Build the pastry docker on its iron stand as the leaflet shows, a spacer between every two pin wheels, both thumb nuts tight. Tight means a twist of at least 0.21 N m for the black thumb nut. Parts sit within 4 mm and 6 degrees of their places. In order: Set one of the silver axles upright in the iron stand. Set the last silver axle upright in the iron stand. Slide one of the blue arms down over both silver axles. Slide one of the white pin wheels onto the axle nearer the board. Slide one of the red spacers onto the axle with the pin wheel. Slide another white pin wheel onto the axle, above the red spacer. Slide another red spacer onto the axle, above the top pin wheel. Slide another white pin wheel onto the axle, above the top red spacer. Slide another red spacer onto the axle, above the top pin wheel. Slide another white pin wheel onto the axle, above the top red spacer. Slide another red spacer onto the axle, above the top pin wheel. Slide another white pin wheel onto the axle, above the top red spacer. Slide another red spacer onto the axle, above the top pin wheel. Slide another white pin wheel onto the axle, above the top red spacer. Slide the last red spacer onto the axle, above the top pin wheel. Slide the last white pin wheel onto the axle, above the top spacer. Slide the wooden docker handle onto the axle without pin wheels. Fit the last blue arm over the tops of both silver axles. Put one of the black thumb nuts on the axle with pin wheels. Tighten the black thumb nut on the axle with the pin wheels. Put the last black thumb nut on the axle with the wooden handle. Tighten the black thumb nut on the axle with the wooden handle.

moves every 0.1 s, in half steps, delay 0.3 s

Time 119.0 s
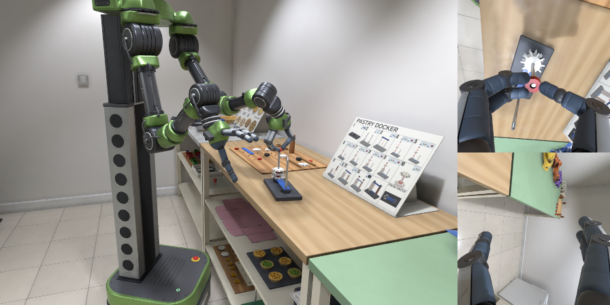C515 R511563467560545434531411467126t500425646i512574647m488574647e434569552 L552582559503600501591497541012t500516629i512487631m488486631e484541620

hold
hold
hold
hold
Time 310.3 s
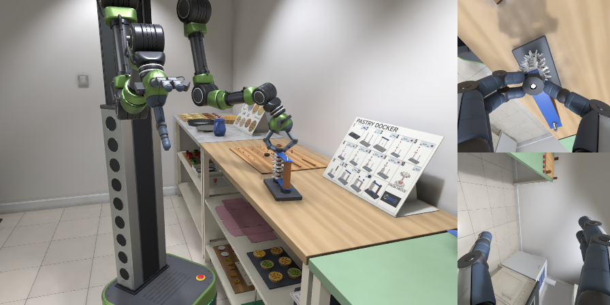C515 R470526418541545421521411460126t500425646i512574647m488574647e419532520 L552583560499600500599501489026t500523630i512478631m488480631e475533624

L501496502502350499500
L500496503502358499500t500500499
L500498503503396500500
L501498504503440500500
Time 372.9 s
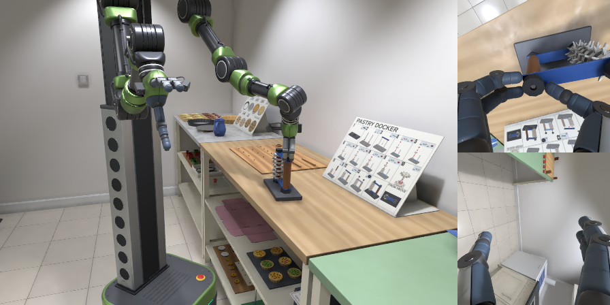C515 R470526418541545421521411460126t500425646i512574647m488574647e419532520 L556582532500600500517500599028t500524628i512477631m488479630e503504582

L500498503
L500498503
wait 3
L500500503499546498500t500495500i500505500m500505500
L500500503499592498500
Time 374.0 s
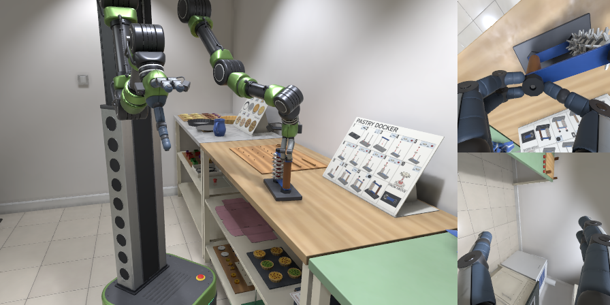C515 R470526418541545421521411460126t500425646i512574647m488574647e419532520 L556583531500600499550501586022t500520630i512480631m488481631e498510586

L499496506500650497500t500491496i500506498m500503498
L501496504498652497500t500491495i500508497m500505498
L501496504498652497500
L502496503496644498500t500492496m500506498
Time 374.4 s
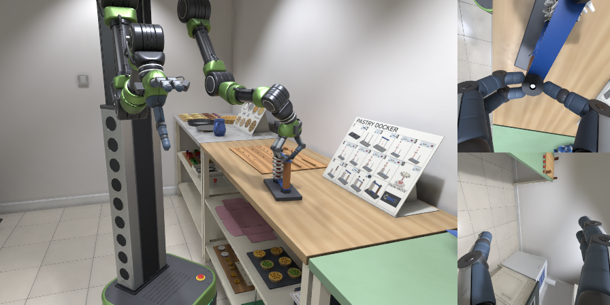C515 R470526418541545421521411460126t500425646i512574647m488574647e419532520 L556583532498600501599502513020t500519629i512480631m488483630e489521598

L502496503495604496500
L504494502495560496500
hold
hold
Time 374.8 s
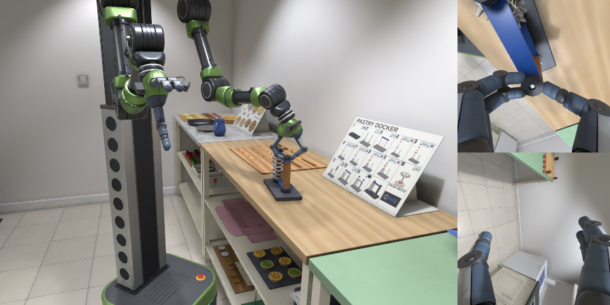C515 R470526418541545421521411460126t500425646i512574647m488574647e419532520 L556583532499600501584501445019t500518629i512481631m488483630e486526608

hold
hold
hold
hold
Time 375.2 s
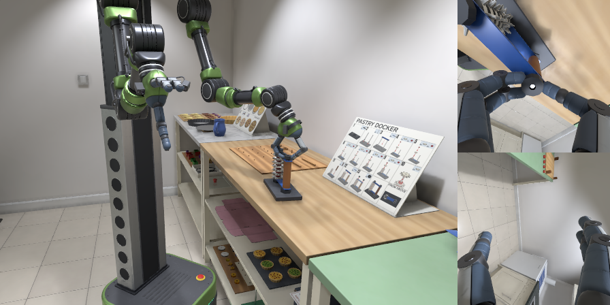C515 R470526418541545421521411460126t500425646i512574647m488574647e419532520 L556583532500600500580500440019t500519629i512481631m488483630e486527609

hold
L498496504500500500500
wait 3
L498496504500496500500t500496498i500504499m500502499
L498496504500484500500t500501500i500501500m500501500
L497498502500446500500t500501500i500499500m500499500
L497498502500406500500t500502500i500497500m500497500
L498498501500374500500t500503500i500496500m500496500
L501498502499360498500
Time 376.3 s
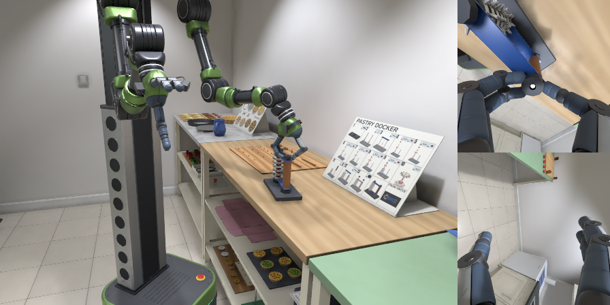C515 R470526418541545421521411460126t500425646i512574647m488574647e419532520 L556582532499600500585501447022t500521630i512480631m488483631e486527608

L501498502500354497500i500499500
L501498502500354497500t500500499
L501496502502352499500
L501496502502352499500m500498500
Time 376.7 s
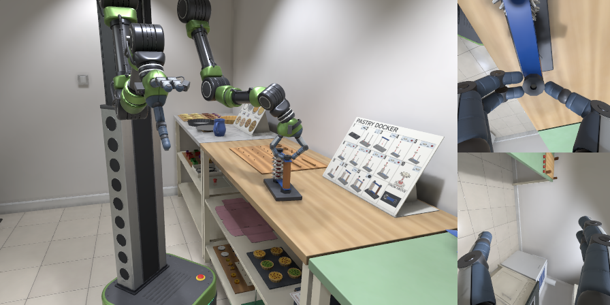C515 R470526418541545421521411460126t500425646i512574647m488574647e419532520 L555583532499600499599501514028t500524630i512477631m488479631e488523601

L501496502503352500500
L501496504503360500500
L499496506503398500500
L499494508503440500500
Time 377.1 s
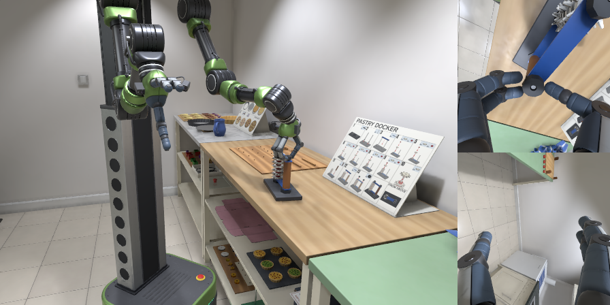C515 R470526418541545421521411460126t500425646i512574647m488574647e419532520 L556583532500600499558501581029t500523629i512477631m488478631e496513588

L497496507
hold
hold
hold
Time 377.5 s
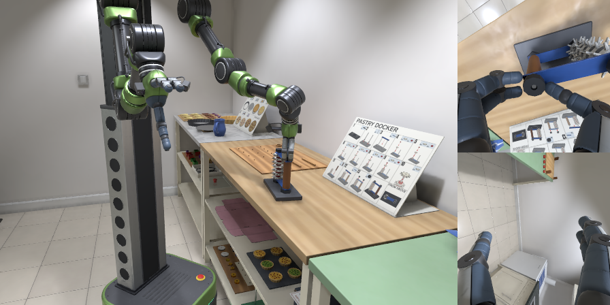C515 R470526418541545421521411460126t500425646i512574647m488574647e419532520 L556583532500600500518500598029t500523629i512477631m488477631e502504582

L498498501500546500500t500496501i500506500m500505500
L500498500500592500500
L498500504500630500500t500495500i500506499m500505500
L499498506499644498500t500501500i500500499m500505500
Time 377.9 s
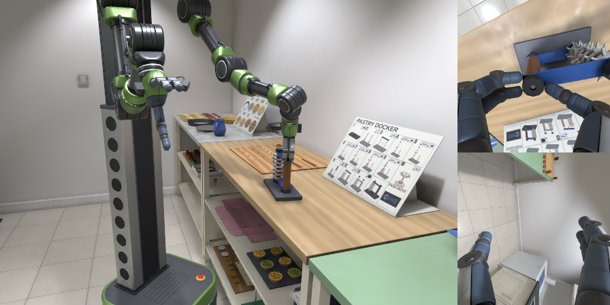C515 R470526418541545421521411460126t500425646i512574647m488574647e419532520 L556582532500600500517500599029t500523629i512477631m488477631e502504582

L497498507499648498500t500498499i500502499m500501499
L499498506499650498500t500494497i500504498m500503498
L499498506500652497500t500490495i500507497m500504497
L501498504498652497500m500505497
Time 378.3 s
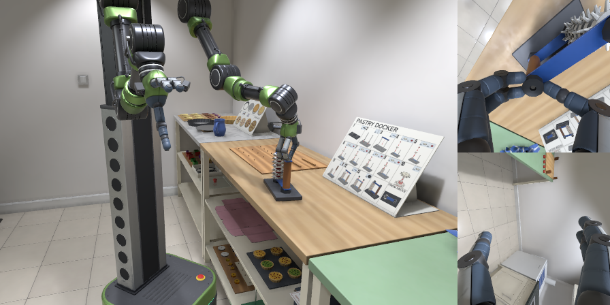C515 R470526418541545421521411460126t500425646i512574647m488574647e419532520 L556583532499600500580501560022t500521630i512481631m488483631e493517592

L501496504498652497500i500507497
L502496503496642498500
L501494502495604496500m500505498
L503494500495560496500
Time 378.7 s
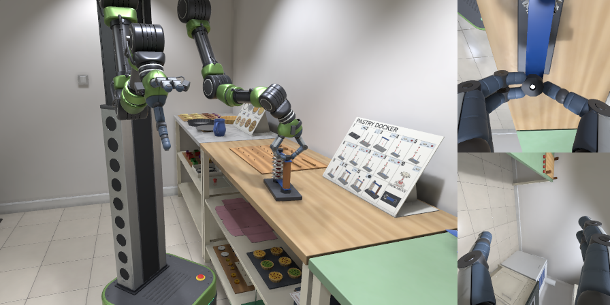C515 R470526418541545421521411460126t500425646i512574647m488574647e419532520 L555583532498600501598502482019t500519629i512482631m488483630e487525604

hold
hold
hold
hold
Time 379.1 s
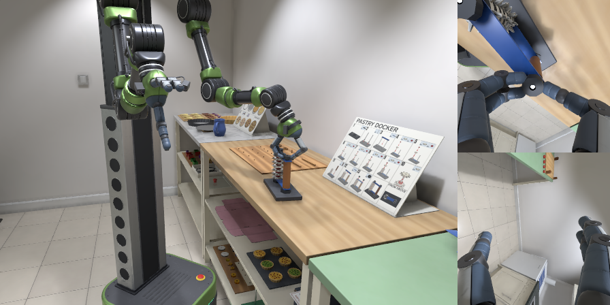C515 R470526418541545421521411460126t500425646i512574647m488574647e419532520 L556583532500600500581500441019t500519629i512482630m488483630e486527609

hold
L498498504500496500500t500496498i500504499m500503499
L498498504500484500500t500500499i500501500m500501500
L498498504500446500500t500501500i500499500m500498500
L498500504500406500500t500502500i500497500m500497500
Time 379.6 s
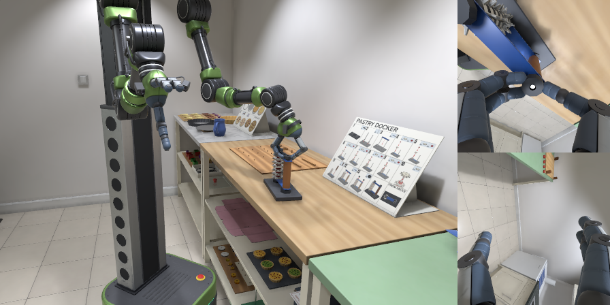C515 R470526418541545421521411460126t500425646i512574647m488574647e419532520 L556583532500600500580500440019t500519629i512482630m488483630e486527609

L498498501500376500500t500503500i500496500m500496500
L500498500500360500500
L501498502500354497500
L501496502500352497500
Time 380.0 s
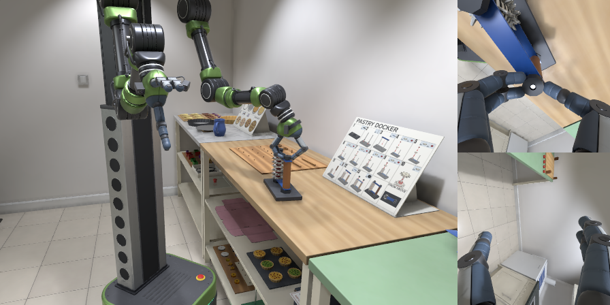C515 R470526418541545421521411460126t500425646i512574647m488574647e419532520 L555583532499600500597501476025t500522629i512479631m488480630e486525605

L501496502502352499500
L501496502502352499500t500499500
L500496503503352500500
L501496504503360500500
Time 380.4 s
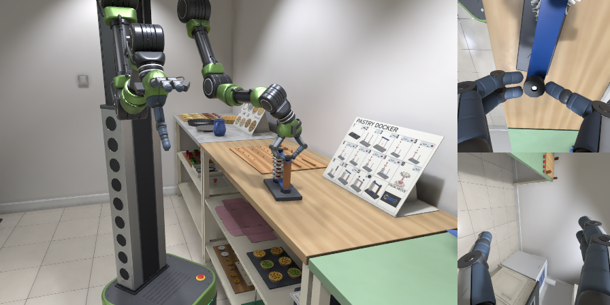C515 R470526418541545421521411460126t500425646i512574647m488574647e419532520 L556583532499600499590501543029t500524629i512478631m488478631e491518594

L499496506503398500500
L500494507503442500500
hold
L498496504500492500500
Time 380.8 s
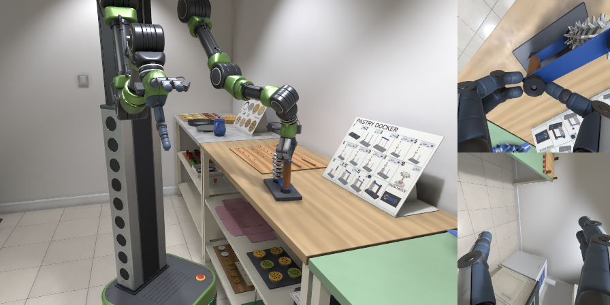C515 R470526418541545421521411460126t500425646i512574647m488574647e419532520 L556583532500600499533501594028t500523629i512478631m488478631e501506583

L498498504
hold
hold
L500498503500546500500t500495500i500505500m500505500
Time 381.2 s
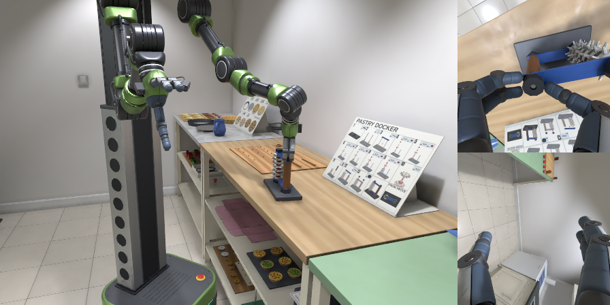C515 R470526418541545421521411460126t500425646i512574647m488574647e419532520 L556583532500600500517500599028t500523629i512478631m488478631e503504582

L498498501500592500500
L497500502500630500500t500498500i500505500m500505500
L496498505500644500500i500501499m500501500
L497498507499650498500t500496498i500503498m500502499
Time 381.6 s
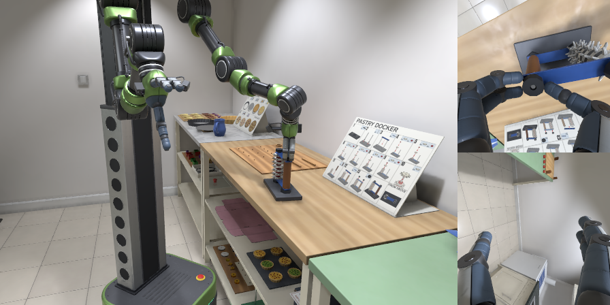C515 R470526418541545421521411460126t500425646i512574647m488574647e419532520 L556583532500600500526500597024t500521629i512480631m488480631e500507584

L497498507500652497500t500492496i500505497m500503498
L499498506500652497500t500490495i500506497m500505497
L501498504499652496500t500492496
L501496504498650497500i500507497m500506497
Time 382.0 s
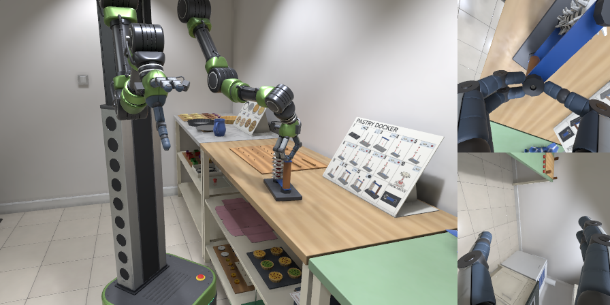C515 R470526418541545421521411460126t500425646i512574647m488574647e419532520 L556583532498600500586502552021t500520629i512481631m488482631e491519595

L502496503496642498500
L502496503496604498500
L504494502495562496500
L503496500496526498500
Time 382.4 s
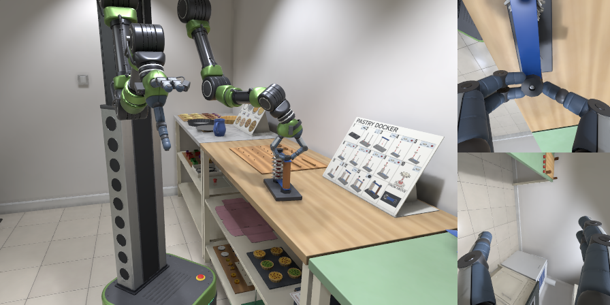C515 R470526418541545421521411460126t500425646i512574647m488574647e419532520 L555583532499600501596502473019t500518628i512481630m488482630e486526606

L501496502
hold
hold
hold
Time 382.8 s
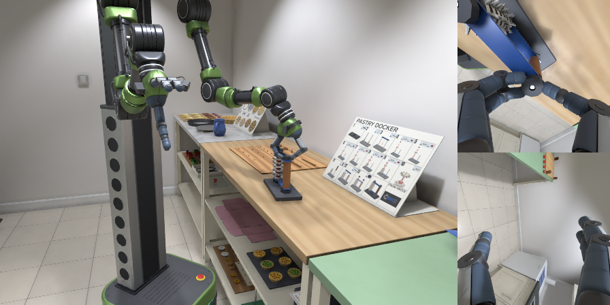C515 R470526418541545421521411460126t500425646i512574647m488574647e419532520 L556583532500600500580500440019t500519629i512481630m488482630e486527609

L498496504500496500500t500496498i500503499m500503499
L498496504500484500500t500500499i500501500m500501500
L498498504500446500500t500501500i500499500m500498500
L497498502500406500500t500502500i500497500m500497500
L498498501500374500500t500502500i500497500m500497500
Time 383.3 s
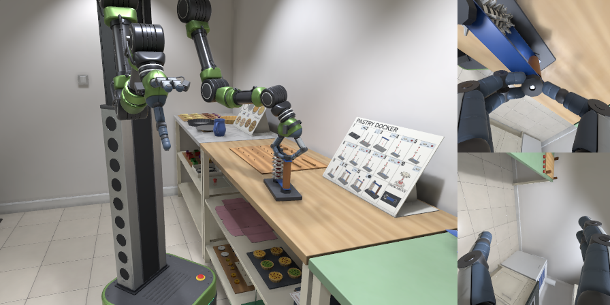C515 R470526418541545421521411460126t500425646i512574647m488574647e419532520 L556583532500600500581500441020t500519629i512481631m488482630e486527609

L500498500500360500500
L501498502500354497500t500501500
L501498502500354497500
L501496502503352498500
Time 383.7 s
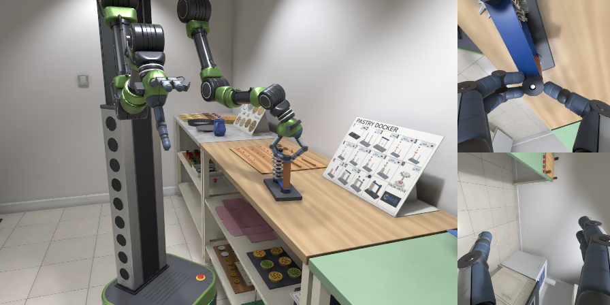C515 R470526418541545421521411460126t500425646i512574647m488574647e419532520 L555583532498600500600502495026t500522629i512478631m488479631e487524603

L501496502502352499500
L501496502502352499500
L501496504503360500500
L499494506503398500500
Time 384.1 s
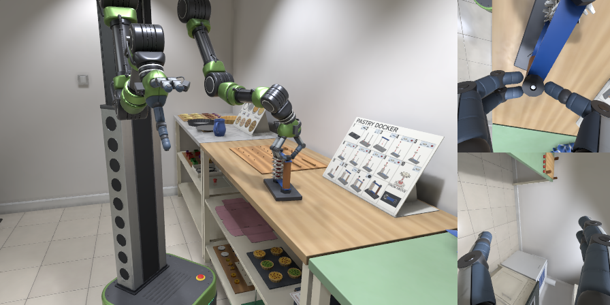C515 R470526418541545421521411460126t500425646i512574647m488574647e419532520 L556583532499600499573501568027t500523629i512478631m488479631e494515591

L500494507503442500500
L497496507
hold
L498498504500498500500
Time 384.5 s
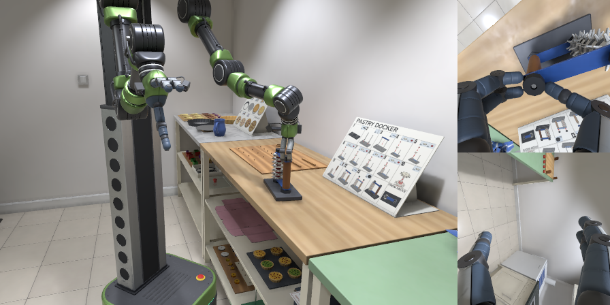C515 R470526418541545421521411460126t500425646i512574647m488574647e419532520 L556583532500600500523500597027t500523629i512478631m488479631e502504582

hold
L500498503
hold
hold
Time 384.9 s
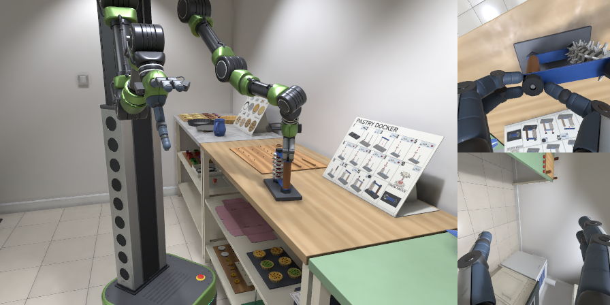C515 R470526418541545421521411460126t500425646i512574647m488574647e419532520 L556583532500600500517500599027t500523629i512478631m488479631e503503582

L500498503498546501500t500496500i500505500m500504500
L497498502498590501500t500495500m500505500
L497498502500630500500t500500501i500505500m500505500
L496498505499644498500t500499500i500501500m500501500
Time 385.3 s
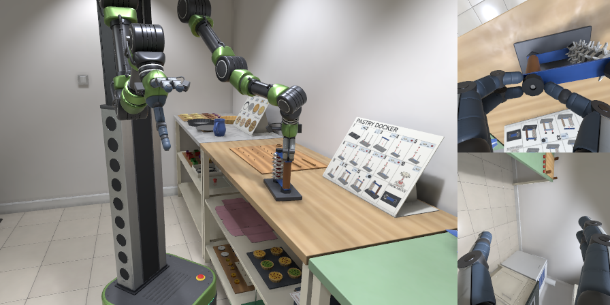C515 R470526418541545421521411460126t500425646i512574647m488574647e419532520 L556583532500600500520500598026t500522629i512479631m488479631e502504582

L497498507500650497500t500496498i500503498m500501499
L497498507500650497500t500492496i500505498m500503498
L499498506500652497500t500490495i500507497m500505497
L501498504499652498500
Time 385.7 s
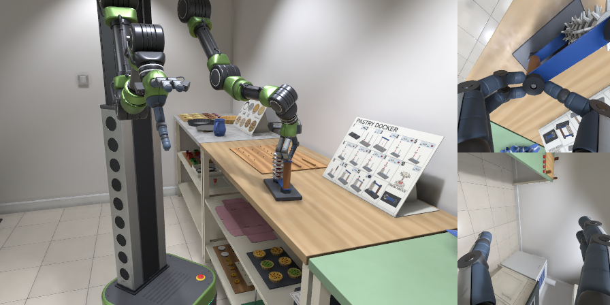C515 R470526418541545421521411460126t500425646i512574647m488574647e419532520 L556583532499600499573501568022t500521630i512481631m488483631e493517592

L501498504498652497500i500507497m500506498
L504496505498642497500
L502496503496604495500
L504496502495560496500m500506497
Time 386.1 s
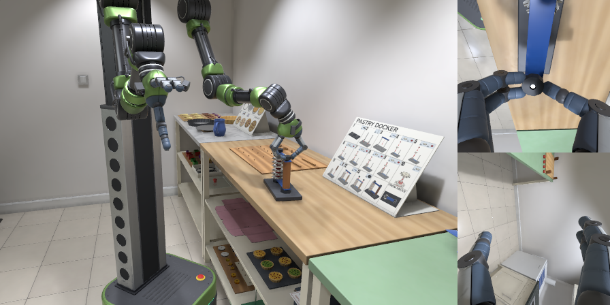C515 R470526418541545421521411460126t500425646i512574647m488574647e419532520 L555583532498600501600502492020t500519629i512481631m488483630e487525604

hold
hold
hold
hold
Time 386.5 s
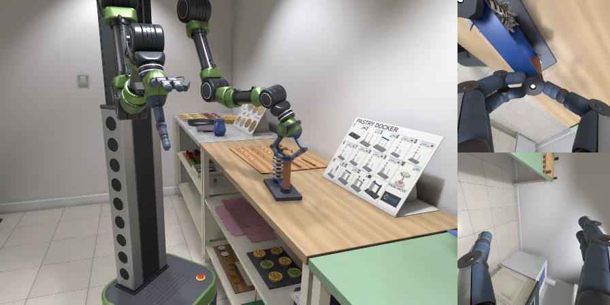C515 R470526418541545421521411460126t500425646i512574647m488574647e419532520 L556583532500600501581500441020t500519629i512481631m488483630e486527609

hold
L500496503500496500500t500496498i500504498m500503499
L500498503500484500500t500500499i500501500m500501500
L498498504500448500500t500501500i500499500m500498500
L498498504500408500500t500502500i500497500m500497500
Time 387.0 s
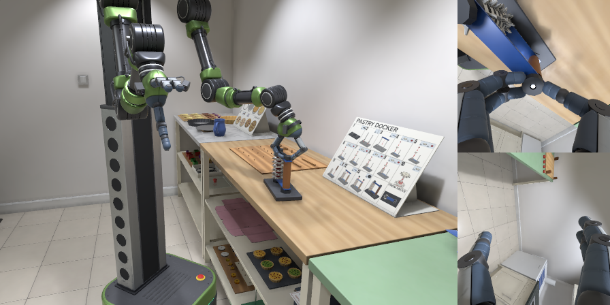C515 R470526418541545421521411460126t500425646i512574647m488574647e419532520 L556583532500600500580500441020t500520629i512481631m488483630e486527609

L498498504500376500500t500503500i500496500m500496500
L500498500502360499500
L500498500500354497500
L502496499500352497500
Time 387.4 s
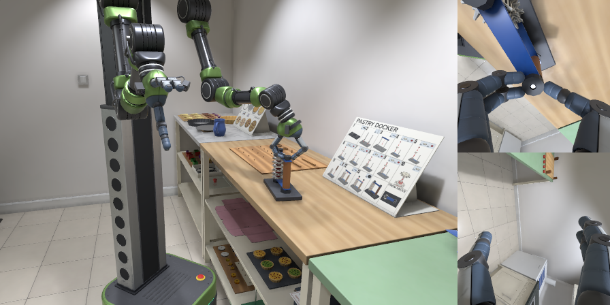C515 R470526418541545421521411460126t500425646i512574647m488574647e419532520 L555583532499600500599501484027t500523630i512478631m488480631e486525605

L501496502500352497500
L502496503502352499500
L501496504503352500500
L501496504503360500500t500499500m500499500
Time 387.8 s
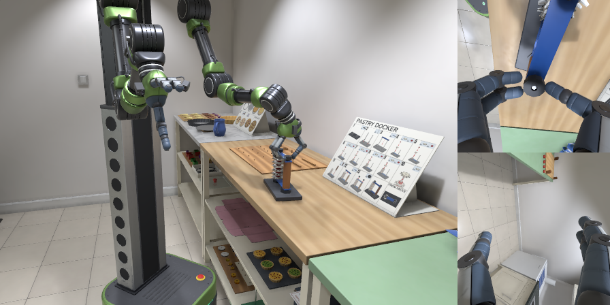C515 R470526418541545421521411460126t500425646i512574647m488574647e419532520 L556583532499600499586501552029t500524630i512476631m488479631e491518594

L499496506503398500500i500501500
L499496506503440500500
L497496507
hold
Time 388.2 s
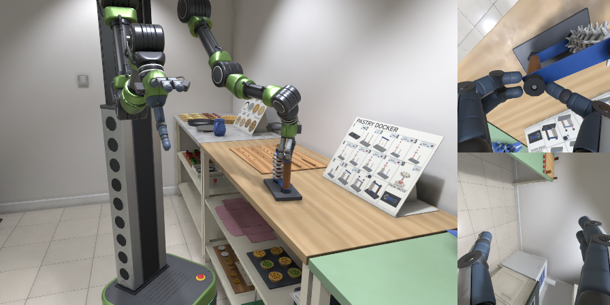C515 R470526418541545421521411460126t500425646i512574647m488574647e419532520 L556583532500600500523500597029t500523630i512477631m488478631e501506583

hold
hold
L500498503500546500500t500495500i500506499m500505500
L501498502498592501500
